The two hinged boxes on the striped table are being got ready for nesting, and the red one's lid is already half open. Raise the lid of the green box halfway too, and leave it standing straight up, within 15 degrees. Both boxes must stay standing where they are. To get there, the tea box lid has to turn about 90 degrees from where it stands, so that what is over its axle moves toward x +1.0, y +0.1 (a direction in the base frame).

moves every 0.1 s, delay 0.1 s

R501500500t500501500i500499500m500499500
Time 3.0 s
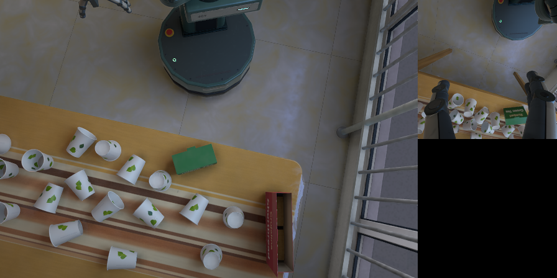C581 R429700368500600500598500519106t500437622i510562623m490562623e463673405

R503501497499502499500t500502500
R507502492498504498500t500511504i500492503m500492503
R513505484497507495500t500504500i500496500m500496500
R519508477496511493500t500504499i500496499m500496499
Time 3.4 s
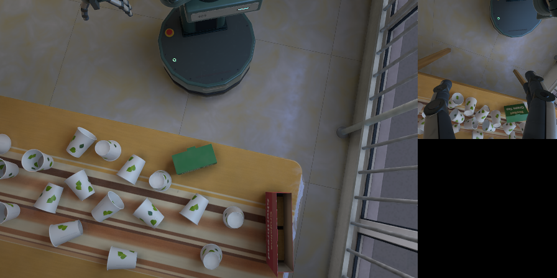C581 R432701364504600497599496513100t500443624i510557625m490557625e463673404

R522511473495513491500t500507498i500492499m500492499
R524512470494514491500t500505500i500500499m500500499
R524512470494514490500t500511502i500492502m500492502
R524513470494514490500t500502499i500495499m500495499
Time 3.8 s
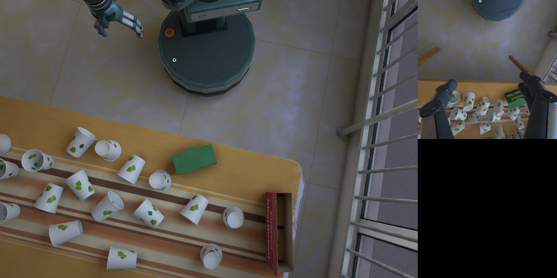C581 R442707351516598488598483494089t500449623i510553624m490553624e466673401

R523514470494515490500t500506499i500490499m500490499
R524514470493515490500t500505499i500492499m500492499
R524514471493514490500t500507499i500490499m500490499
R523515471494514491500t500506500i500495500m500495500
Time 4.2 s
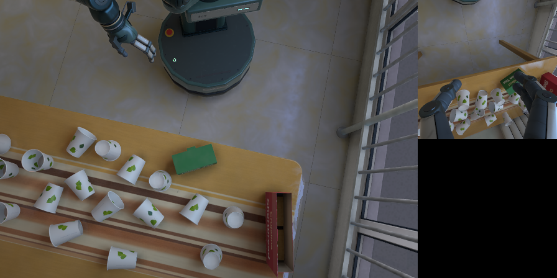C581 R453713338527593474591467475071t500456623i510542623m490542623e469672399

R522516471494515491500t500506500i500495500m500495500
R522516471494515490500t500502500i500497500m500497500
R522516471493514490500t500508500i500489500m500489500
R522517470493514491500t500499500i500497500m500497500
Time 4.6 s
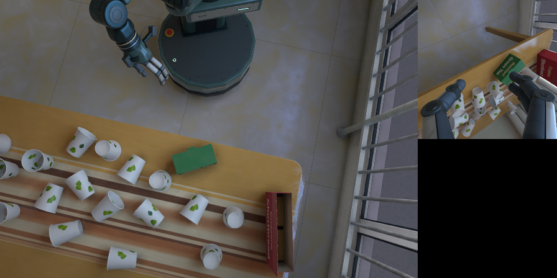C581 R463720324532586460578452459059t500462623i510536623m490536623e472672398

R521517471494515491500t500502500
R521517471494515490500t500503500i500498500m500498500
R521518470493514490500t500502500i500501500m500501500
R520519470493514491500i500501500m500501500
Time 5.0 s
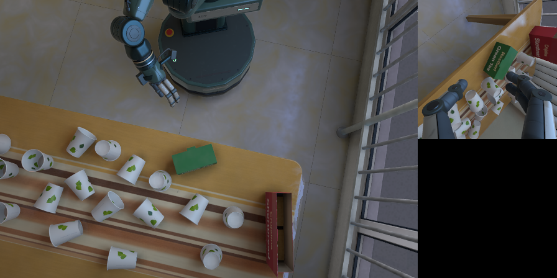C581 R472728311534576445559437449053t500465623i510533623m490533623e475672394

R520519470494514491500
R520519470494514490500
R518519470493514490500
R516519471493514491500
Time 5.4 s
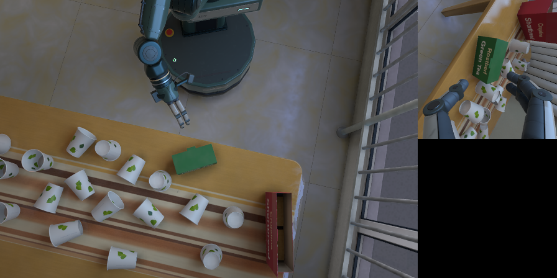C581 R480737297531566432537425445055t500465623i510534623m490534623e477674386

R514517474495512492500
R511514478496510494500
R507510483496508496500
R504507489497506497500
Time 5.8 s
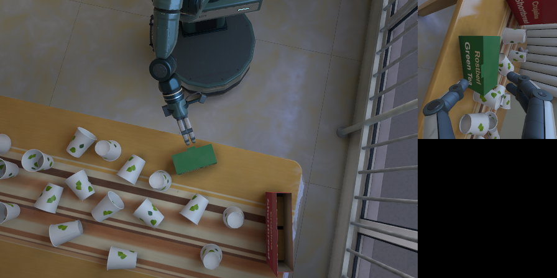C581 R485743287526559424521419444055t500465623i510534623m490534623e478676377

R502503494498503498500
R501500498499501499500
hold
hold
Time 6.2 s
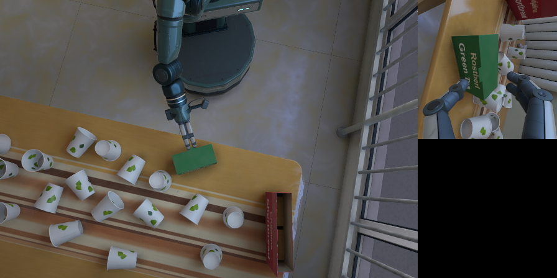C581 R485744285525558422517418445055t500465623i510534623m490534623e479677375

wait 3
R500499502
hold
R500499501
hold
hold
R501503494
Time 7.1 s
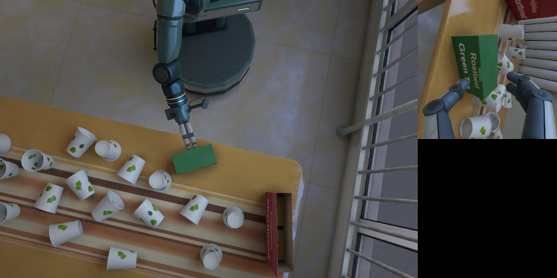C581 R485744285525558422517418445055t500465623i510534623m490534623e479677375

R502507488
R503507485500501500500
R504505487
R503503490
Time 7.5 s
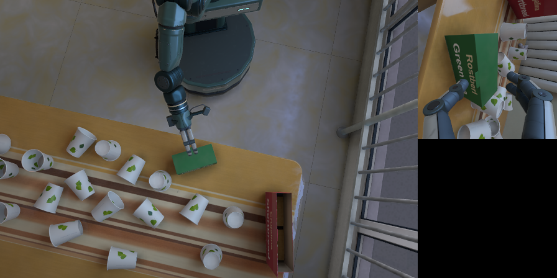C581 R487747279524558422517418445055t500465623i510534623m490534623e480679369

R502501493
R501498496
R501494498
R500491500
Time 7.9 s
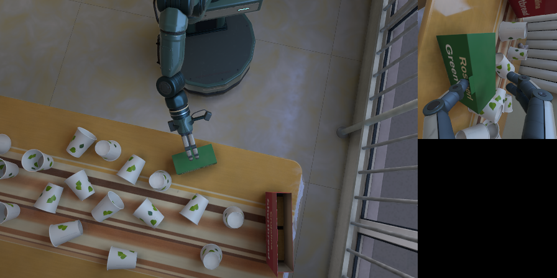C581 R487747277524558422517418445055t500465623i510534623m490534623e480680367

R500489501
R500484500
R501480497
R503478492
